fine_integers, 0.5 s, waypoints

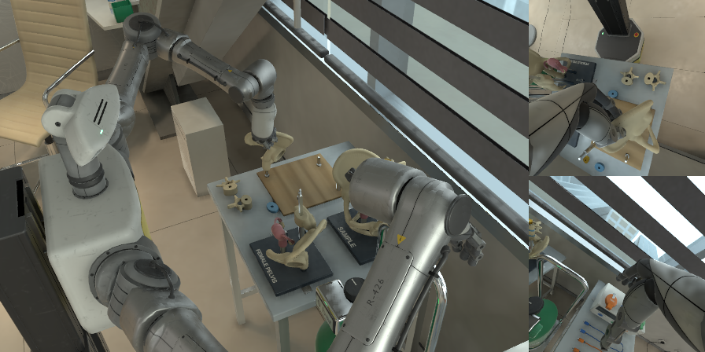R 530 -417 465, 0 0 -100, 100 0 0, 104, tips 9 -10 133, 25 112 135, 7 113 135, -11 113 131. L 561 372 197, 44 44 -78, 48 63 62, 4, tips 16 -38 134, 25 -59 136, 6 -58 135, -12 -47 60. Base. Camera 120 -849 1117, 25 73 -64, 93 -37 -7
53041,-41697,46453,-22196,-22198,13,10370,876,-995,13308,2490,11223,13492,653,11267,13535,-1139,11307,13135,56053,37221,19671,9090,25656,8553,432,1650,-3808,13410,2530,-5919,13560,606,-5801,13524,-1153,-4685,6024,0,0,0

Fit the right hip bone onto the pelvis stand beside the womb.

53054,-41701,46440,-22194,-22196,3,10370,877,-993,13308,2491,11221,13493,655,11266,13535,-1140,11305,13136,55802,36771,21598,7678,26429,8827,0,1653,-6026,12608,2345,-4784,13079,589,-4743,13026,-1156,-4692,6027,-1,16,-1
